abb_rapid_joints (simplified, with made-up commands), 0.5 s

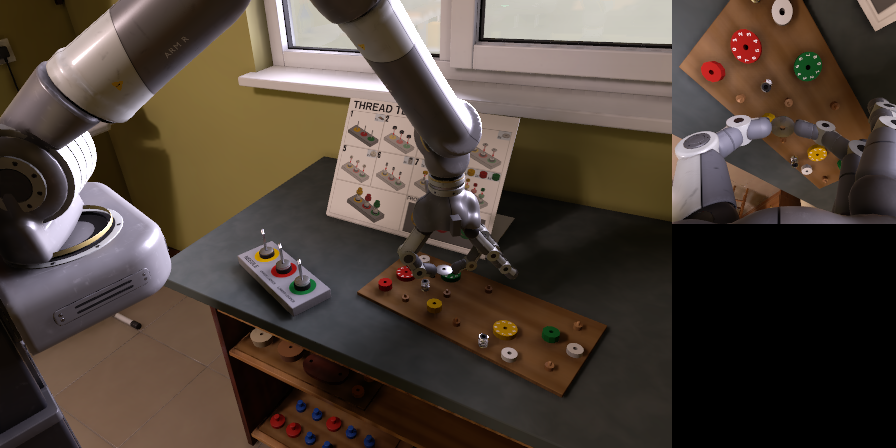R joints 34 50 16 97 -32 41 20, 589 -222 830, 1 -1 -100, 80 -60 1, 26, tips 0 -27 157, 30 111 168, 0 22 160, -30 115 165. Torso joints 801. Camera -31 -678 1406, 54 66 -51, 74 -67 -9
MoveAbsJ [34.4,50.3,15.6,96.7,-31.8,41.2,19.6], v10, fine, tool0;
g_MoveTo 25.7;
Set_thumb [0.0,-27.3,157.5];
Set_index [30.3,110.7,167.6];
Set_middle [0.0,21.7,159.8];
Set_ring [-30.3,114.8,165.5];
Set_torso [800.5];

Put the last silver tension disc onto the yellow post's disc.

MoveAbsJ [25.5,41.1,17.7,114.8,-34.0,32.4,29.9], v300, fine, tool0;
g_MoveTo 10.9;
Set_thumb [0.0,-25.6,156.9];
Set_middle [0.0,19.5,159.2];
Set_ring [-30.3,117.3,163.2];
